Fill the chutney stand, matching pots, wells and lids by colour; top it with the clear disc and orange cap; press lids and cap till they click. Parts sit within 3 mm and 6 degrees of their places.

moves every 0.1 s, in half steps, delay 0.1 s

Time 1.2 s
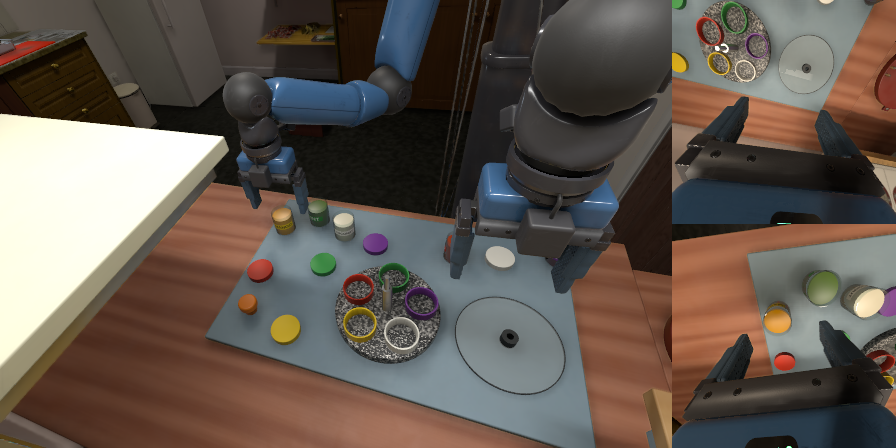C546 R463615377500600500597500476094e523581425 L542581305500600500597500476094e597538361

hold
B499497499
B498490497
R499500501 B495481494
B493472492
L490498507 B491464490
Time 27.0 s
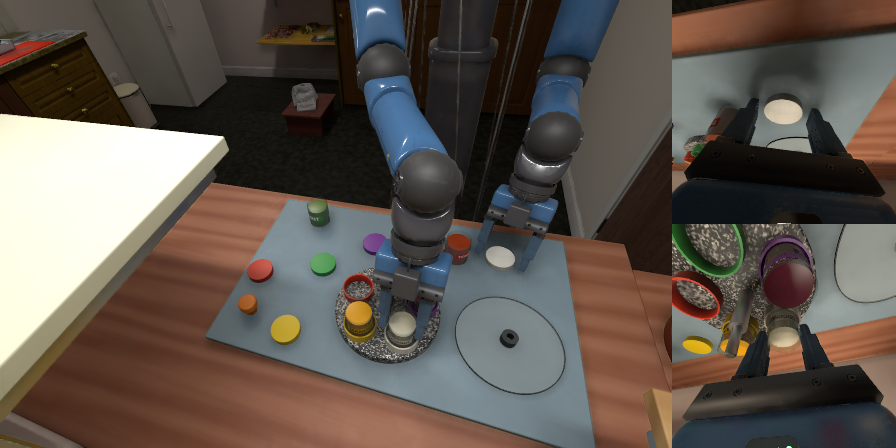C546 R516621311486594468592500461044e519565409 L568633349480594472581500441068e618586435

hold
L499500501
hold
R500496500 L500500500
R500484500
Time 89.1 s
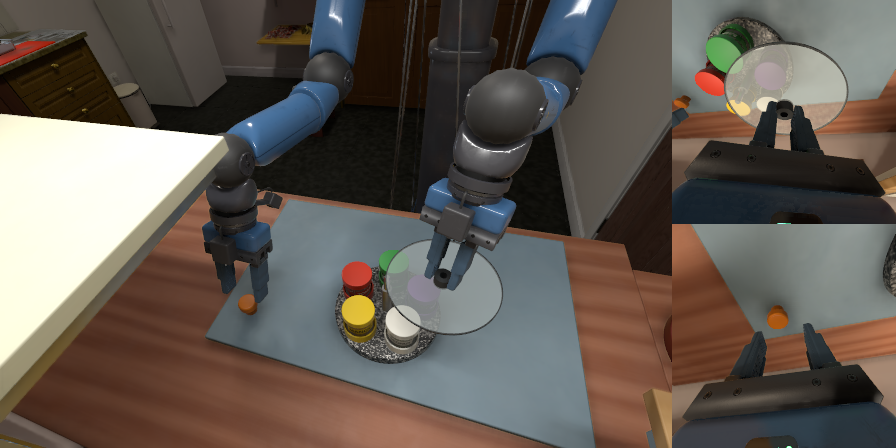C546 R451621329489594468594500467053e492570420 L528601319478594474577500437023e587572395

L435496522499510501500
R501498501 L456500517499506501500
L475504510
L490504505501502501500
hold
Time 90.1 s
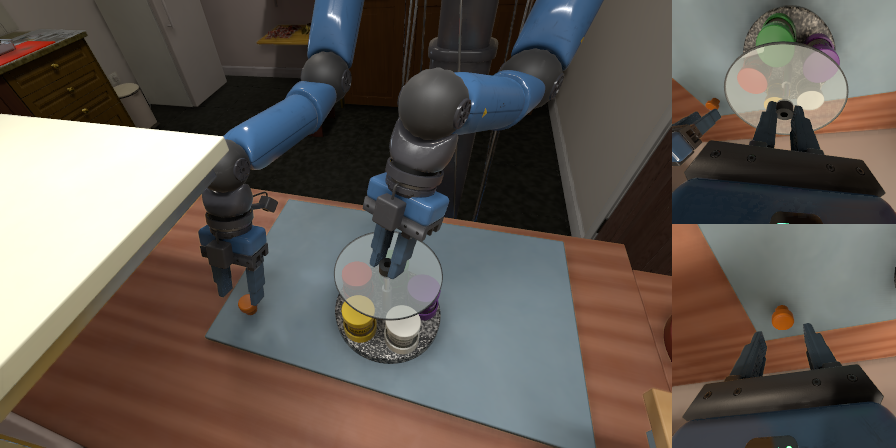C546 R450622329489594468595500468053e491569420 L512601325476594476572501431023e579568394

R503532500 L500518500
R501536499 L500518500
R500528500 L501524501
R499514501 L501528501
R500504503 L501528501
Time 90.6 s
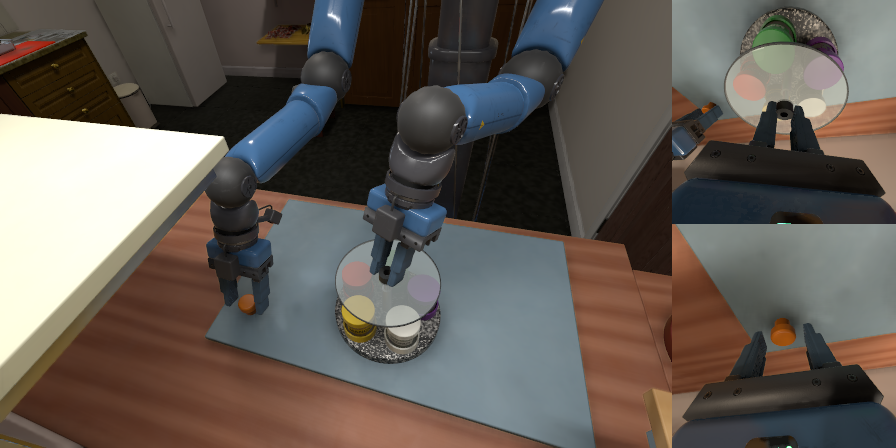C546 R450630329489594468595500468053e491569420 L512607325476594476572501431023e580569395

R501502501 L500524500
L500516500
L500508500
R500498500 L500504500
hold
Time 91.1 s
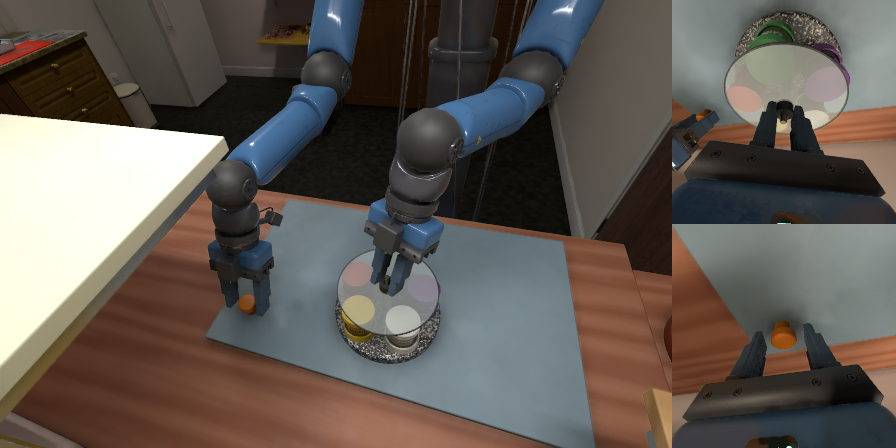C546 R450631329489594468595500468053e491569420 L512613325476594476572501431023e580570396

hold
hold
R500502500500500500469 L500502500500500500515
R500502500
L500500500
hold
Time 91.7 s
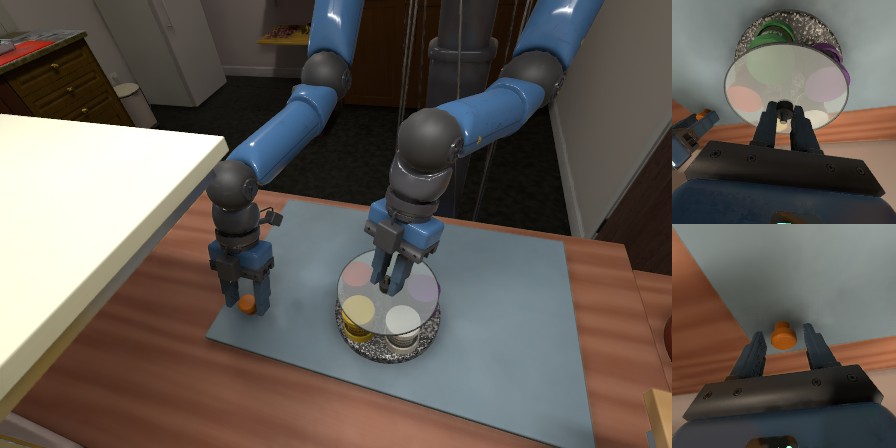C546 R450631329489594468595500468053e491569420 L512613325476594475572500431023e581570396

hold
L501498501
L504486501
L513472498500498500500
R500498500 L541464491500492500500
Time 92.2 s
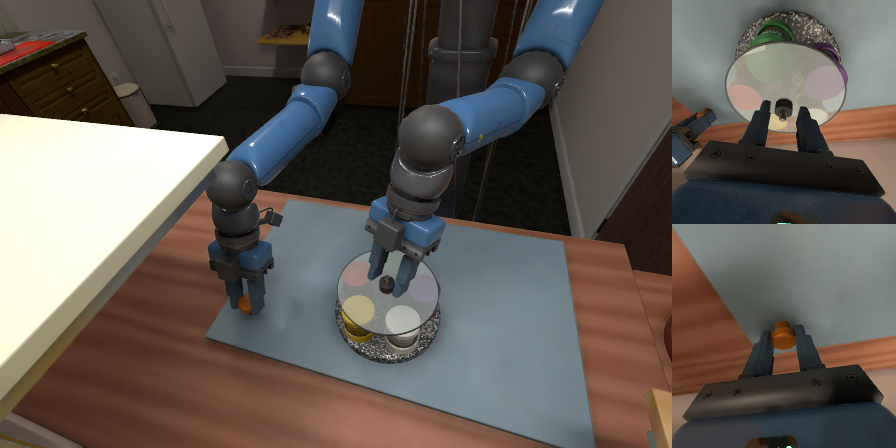C546 R450631329489594468595500468032e491569420 L512611325476594476572500431038e581570396

R500494500 L571462483500486500540
R506482500 L589472478500482500540
R513470501 L598484474501480499540
R534454498500498500500 L603492474501480499540
R556442497500494500500 L600494474500482500540
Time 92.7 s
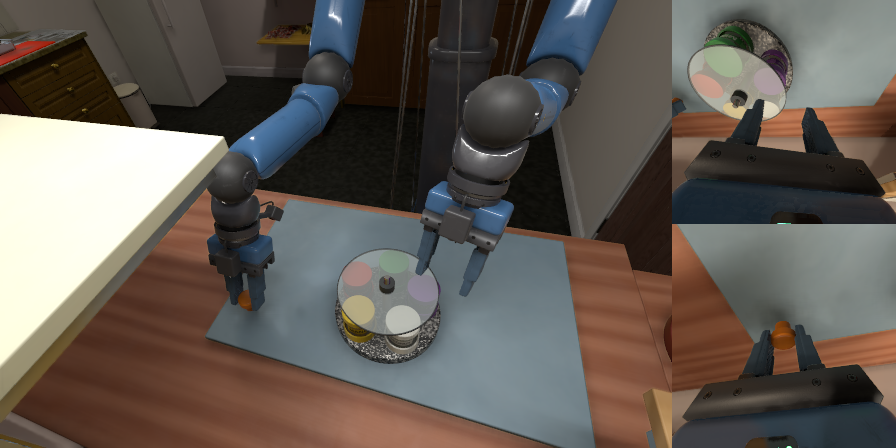C546 R452626329489594468595500468032e492570420 L534603319480594472582501443062e589573396

R576442496500492500500 L589498478499484499500
R589448493500492500500 L575502481499486499500
R593454492500490500500 L552506487500488500500
R595460493501490499500 L528508493
R596464492501490499500 L511504497
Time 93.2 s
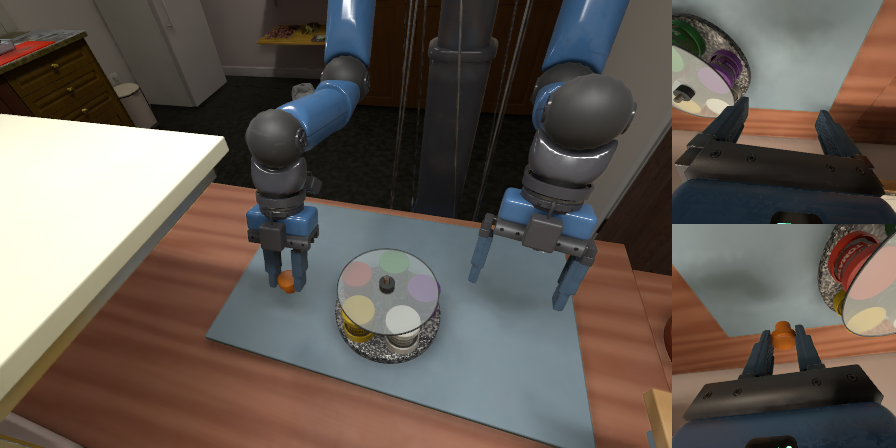C546 R475611327491594467597500476032e501573422 L555604314484594470589501454094e598577398

R597466493500490500500
R599468494500490500500
R597468493500490500500
R586472494500492500500
R572480494501494499500
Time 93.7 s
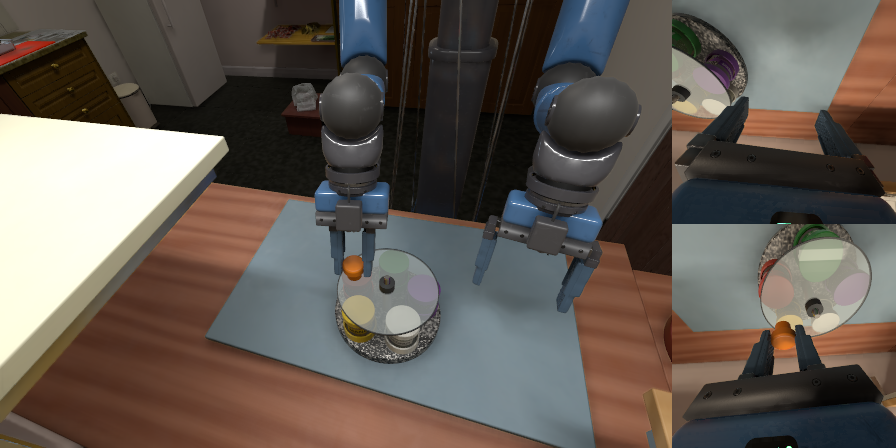C546 R502602325494594466599501485032e510573421 L555604313484594470589500454094e599577398

R549490496500494497500
R530496497
R514500499
hold
hold
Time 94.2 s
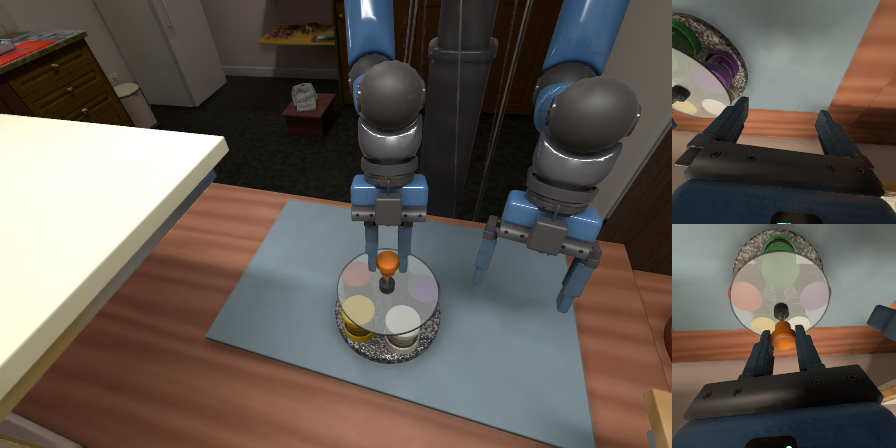C546 R512600324496594466599500488032e515572419 L555604313484594470589500454094e599577398

hold
R499510501
R497522500
R497526500
R499524501
R501520501
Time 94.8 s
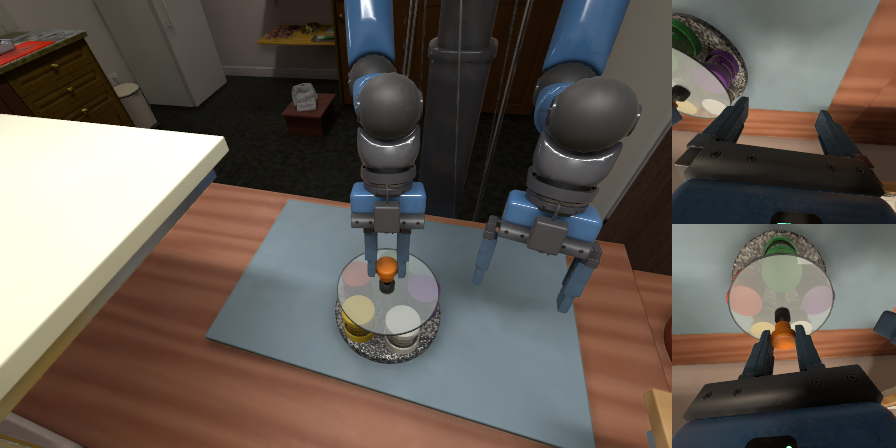C546 R512604324496594466599500488032e514573420 L555604313484594470589500454094e599577398

R500516500500500503514
hold
R499504501500500500500
hold
hold
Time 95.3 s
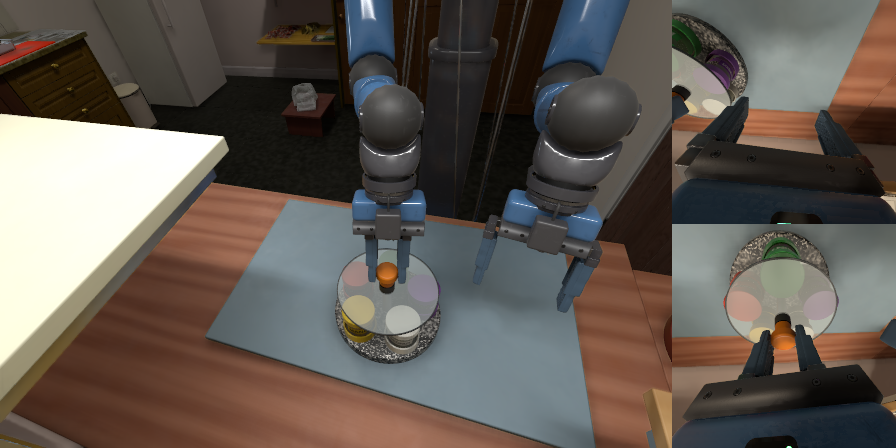C546 R512607325496594466599500488039e515574421 L555604314484594470589500454094e599577398

hold
R500496500
R500484497
R501474493
R500470492
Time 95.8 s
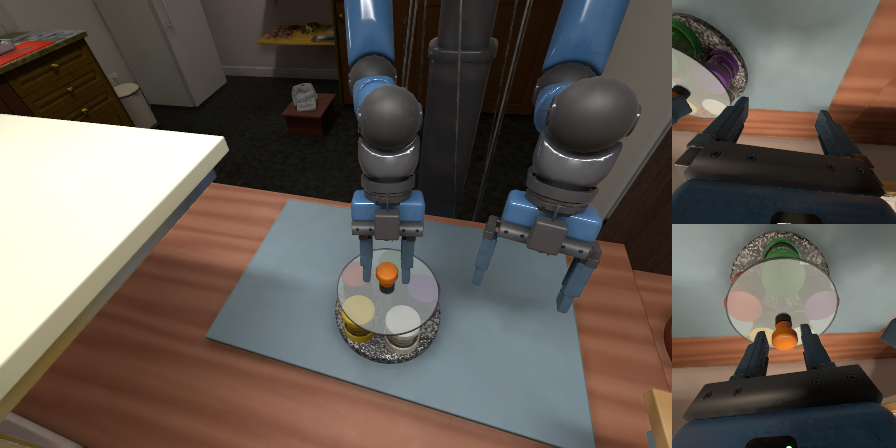C546 R512606324496594466599500488046e515573421 L555604314484594470589500454094e599577398

R500472492
R500482494
hold
hold
R500500500500500500467
hold
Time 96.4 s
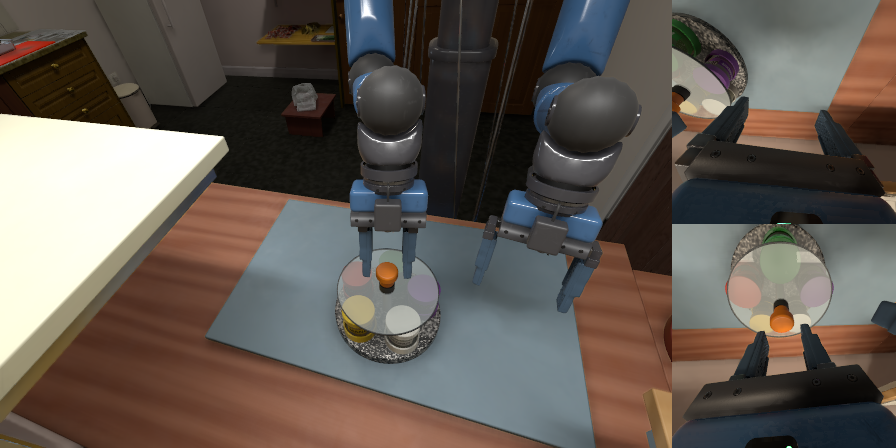C546 R512601322496594466599500488046e515572418 L555604313484594470589500454094e599577398

hold
hold
hold
hold
hold
hold
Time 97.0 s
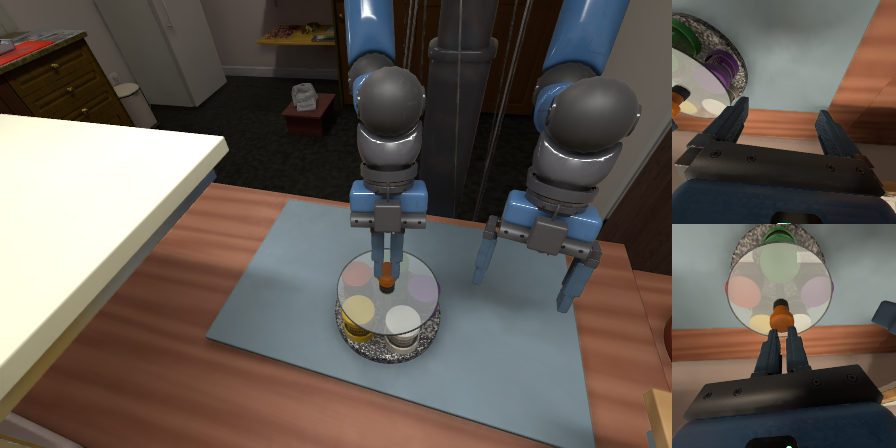C546 R512601322496594466599500488013e515572418 L555604313484594470589500454094e599577398

R499500501
R499508501
R500518500
R501524501
R500532503
R500542503
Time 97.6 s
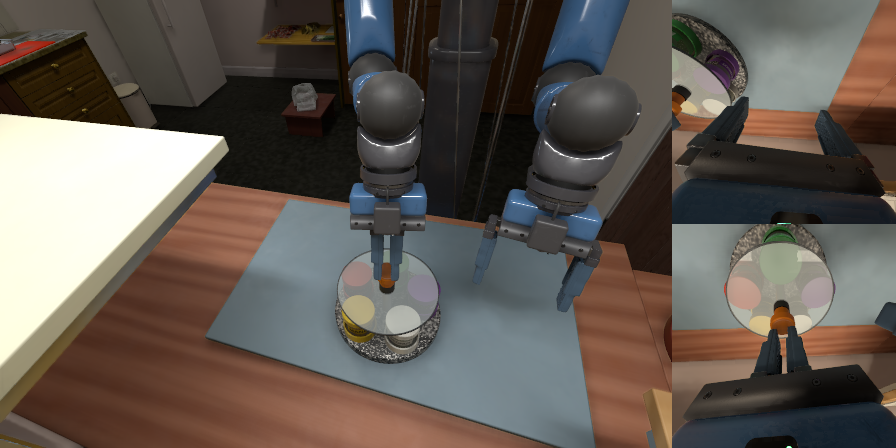C546 R512602322496594465599500488013e514572418 L555604314484594470589500454094e599577398

R500550500
R500552500
hold
hold
R499536501
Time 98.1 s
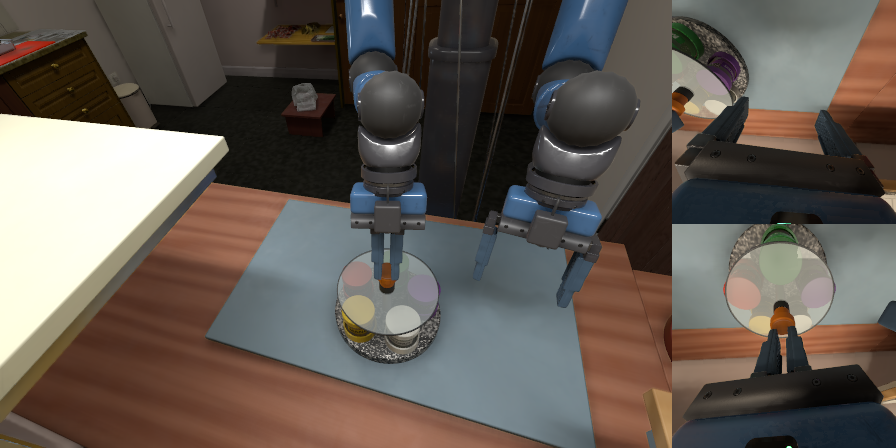C546 R512602322495593463599500488013e514572419 L556604315484594469589500454094e599577398

R500520500
R500506500
R500494500503500500533
R500492500
R501492501
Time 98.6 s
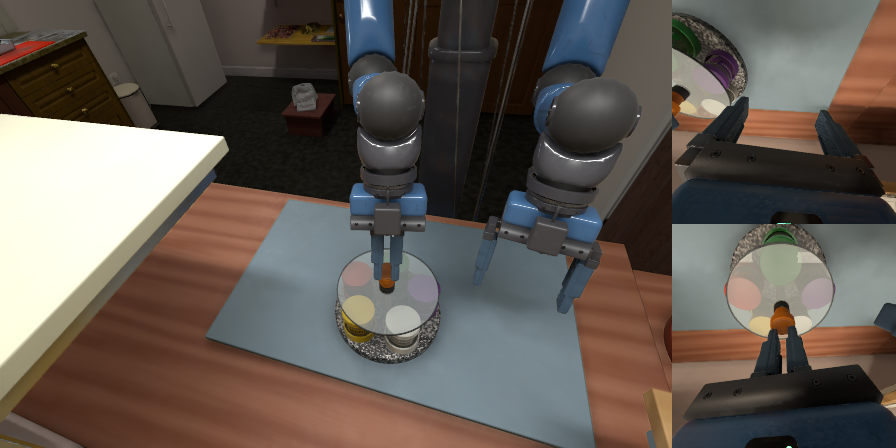C546 R512602322496594466599500488013e514572418 L555605313484594470589500454094e599577398

hold
hold
hold
R500504500
R499512504
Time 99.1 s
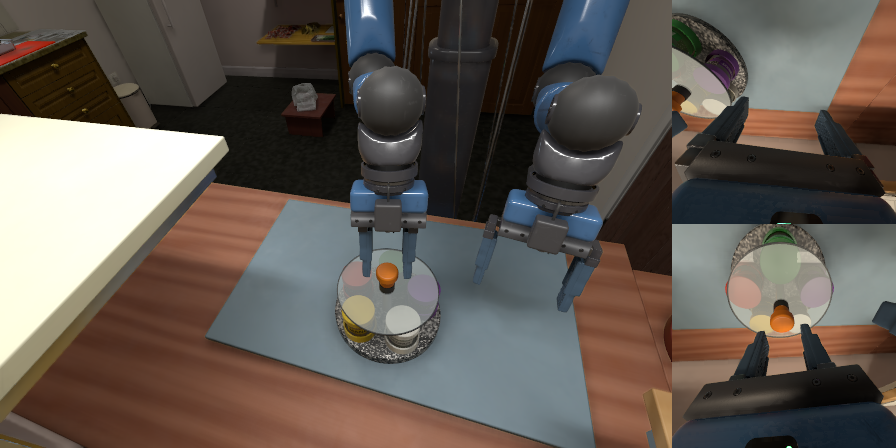C546 R512601322496594466599500488046e515572418 L555604314484594470589500454094e599577398

R500522508
R501528511
R502528510500500500476
R502518507
R500508503
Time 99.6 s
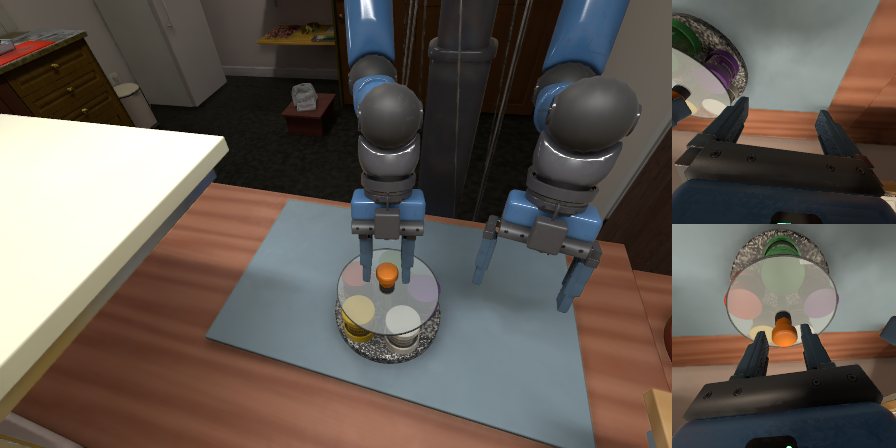C546 R512607324496594466599500488046e515573421 L555604314484594470589500454094e599577398

hold
hold
hold
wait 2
R499496499
R499494499
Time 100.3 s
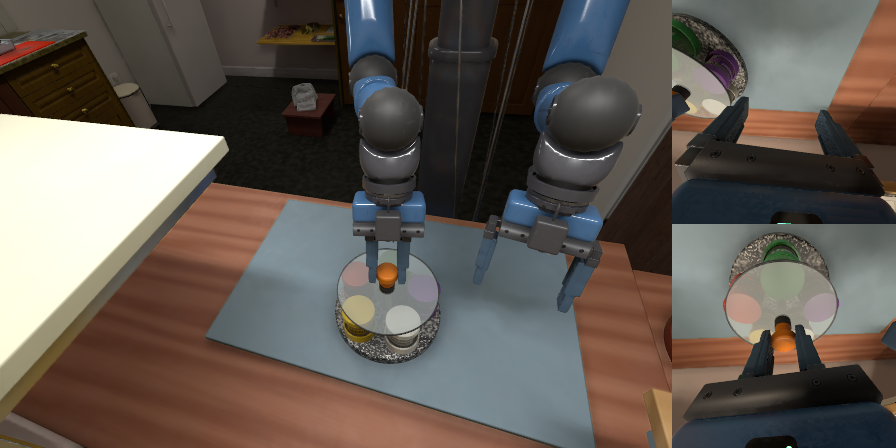C546 R512608325496594466599500488032e515574421 L555604314484594470589500454094e599577398

R499492499
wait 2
R499496499
R499498499499500499514
R499500499
hold
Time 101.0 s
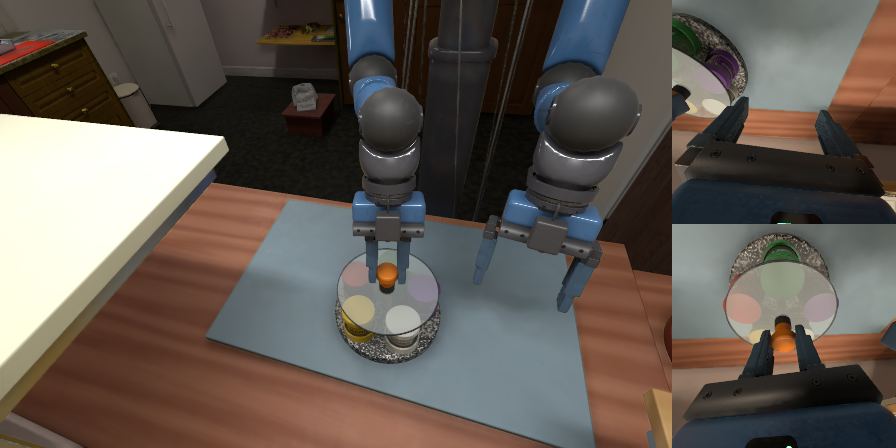C546 R512608325496594466599500488032e515574421 L555604314484594470589500454094e599577398

R500502500500500500500
hold
hold
R500496503
R498486506
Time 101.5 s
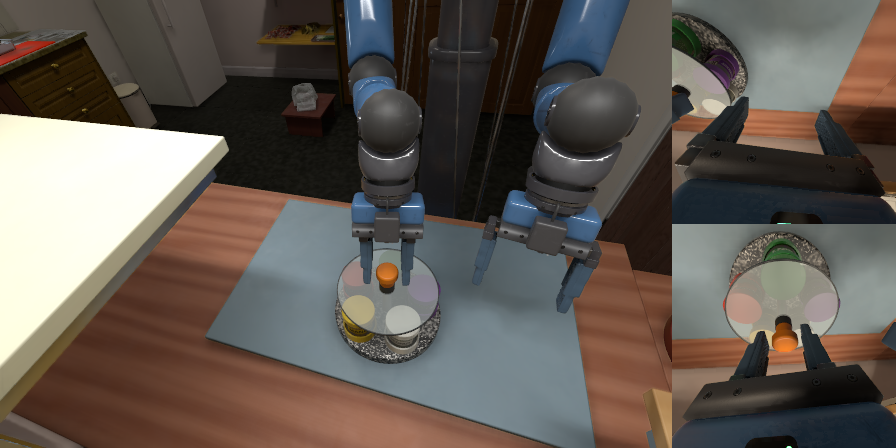C546 R512608324496594466599500488046e515574421 L555604313484594470589500454094e599577398

R490476515500502500500
R474472538500504500500
R460476563500506500500
R447484581500508500500
R444492587500508500540
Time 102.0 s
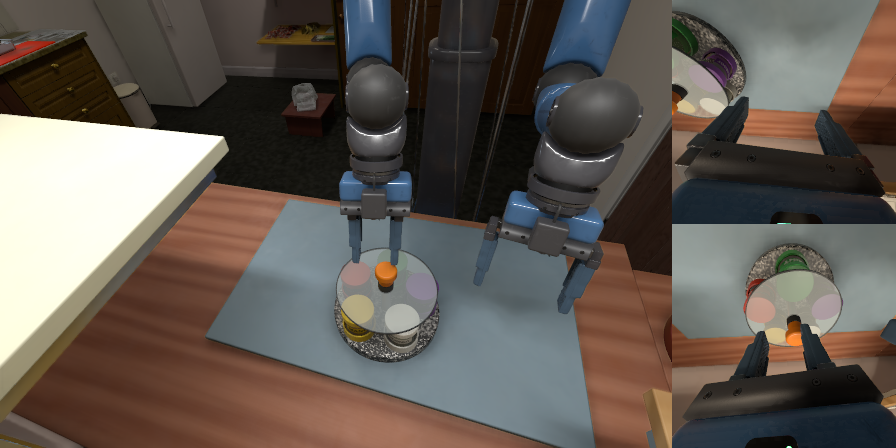C546 R507603332495594466599500485046e513577427 L556604313484594470589501454094e599577398

R444500590500508500540
R446504585501508501540
R452508575501508501540
R461508562500506500540
R473510543500504500500
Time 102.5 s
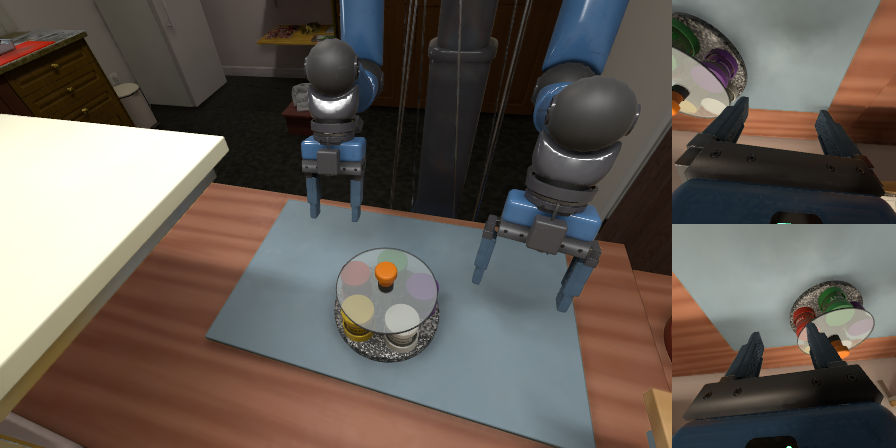C546 R492602356492594466598500478068e510584445 L555604314484594470589500454094e599577398

R484510524
R494506510501502501500
hold
hold
hold
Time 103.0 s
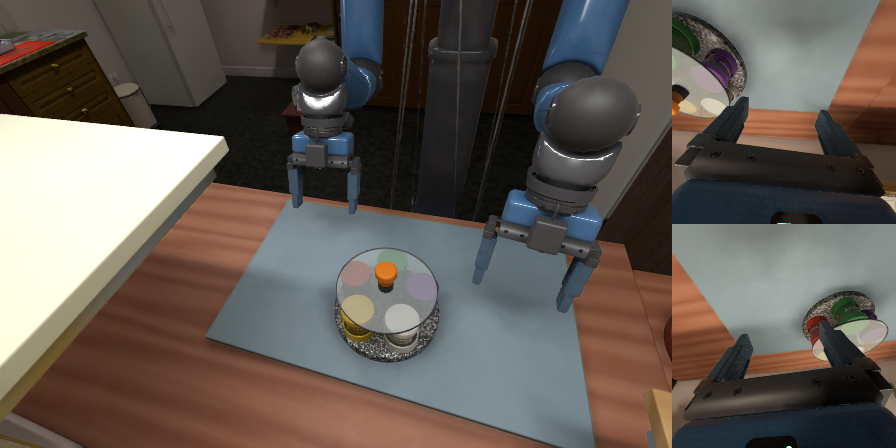C546 R488604362491594467597500475094e510585451 L555604314484594470589500454094e599577398

hold
hold
hold
hold
hold
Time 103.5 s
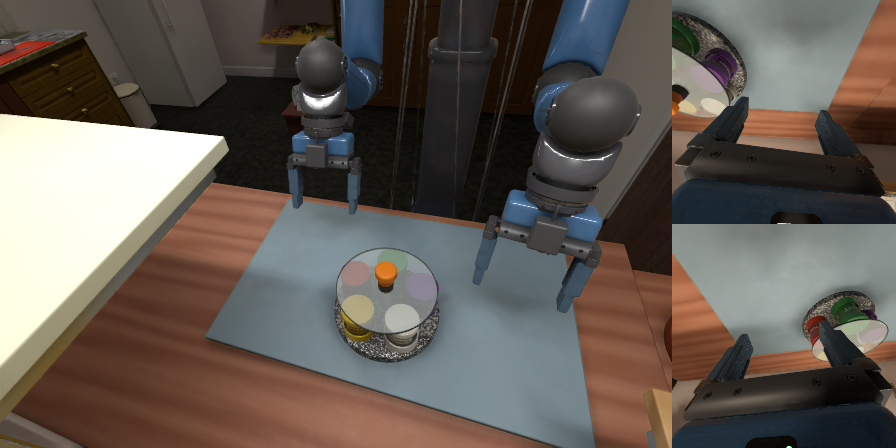C546 R488604362491594467597500475094e510585451 L555604314484594470589500454094e599577398

hold
hold
hold
hold
hold
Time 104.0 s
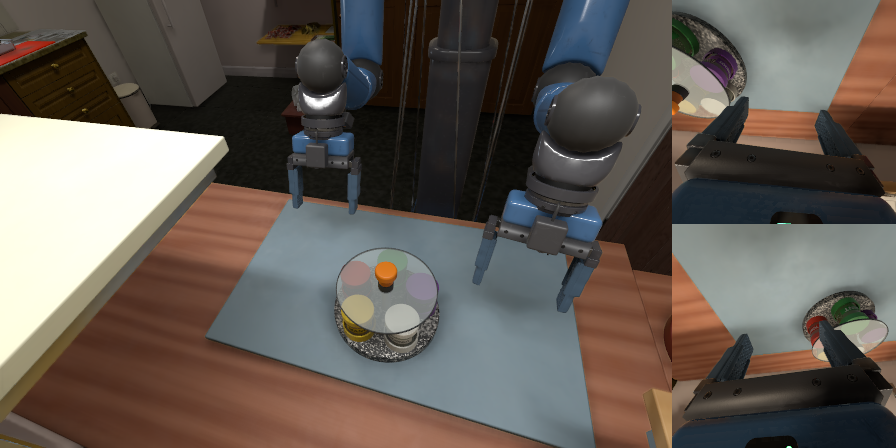C546 R488604362491594467597500475094e510585451 L555604313484594470589500454094e599577398

done
